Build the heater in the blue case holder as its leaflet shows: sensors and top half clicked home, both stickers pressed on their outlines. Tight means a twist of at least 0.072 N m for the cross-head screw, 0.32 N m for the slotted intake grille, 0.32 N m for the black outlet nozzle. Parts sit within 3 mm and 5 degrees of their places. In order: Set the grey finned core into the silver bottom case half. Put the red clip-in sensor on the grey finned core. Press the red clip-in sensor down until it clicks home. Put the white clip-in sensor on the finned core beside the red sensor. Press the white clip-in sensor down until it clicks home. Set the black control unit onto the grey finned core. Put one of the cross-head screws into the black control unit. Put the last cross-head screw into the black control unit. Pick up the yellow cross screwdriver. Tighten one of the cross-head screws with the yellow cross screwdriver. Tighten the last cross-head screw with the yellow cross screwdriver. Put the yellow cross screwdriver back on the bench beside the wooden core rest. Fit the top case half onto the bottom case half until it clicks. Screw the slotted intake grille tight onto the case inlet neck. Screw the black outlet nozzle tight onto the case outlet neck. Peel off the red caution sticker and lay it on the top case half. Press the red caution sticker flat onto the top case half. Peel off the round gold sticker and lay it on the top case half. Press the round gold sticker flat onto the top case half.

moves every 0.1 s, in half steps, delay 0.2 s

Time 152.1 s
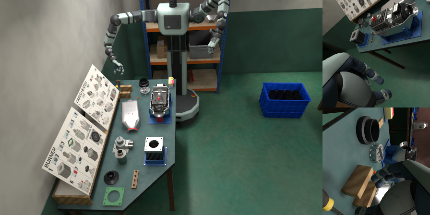C543 R385796674484580442598504479046t513510605i520570606m505568606r492534555e392700723 L577734638503600498562499578005t513474604i513448606m505464563r491466556e603645715

R483556508493484508500t500499500e501576517 L506476511501464504500e418464503
R495528507 L508488507500482503500e460486501
R503500500500500500500 L500502500500508500500e513506494
Le523510494
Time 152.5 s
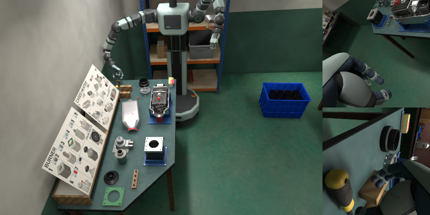C543 R381805675488577437599507489046t513510604i520569606m505569606r492534556e391712726 L578728640500600500540500592005t513474604i513448606m505464563r491466556e586637717

hold
hold
hold
R501498502
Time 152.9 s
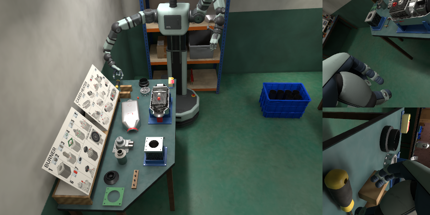C543 R382806675488577437599507489047t513510605i520569606m505569606r492534556e391712726 L578729639501600500545500589005t513474604i513448606m505464563r491466556e588638717

Re494496512
hold
Re492492519 L501500502
hold
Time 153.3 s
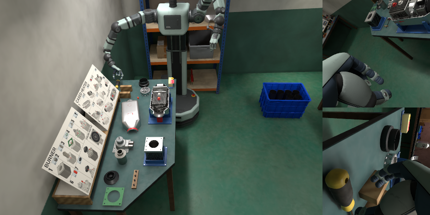C543 R381806675488577437599507489047t513510605i520569606m505569606r492534556e390712728 L578729640501600500545500589005t513474604i513448606m505464563r491466556e588638717

hold
hold
R500506500503502500500
R499514498504504499500
R499520498504506499500
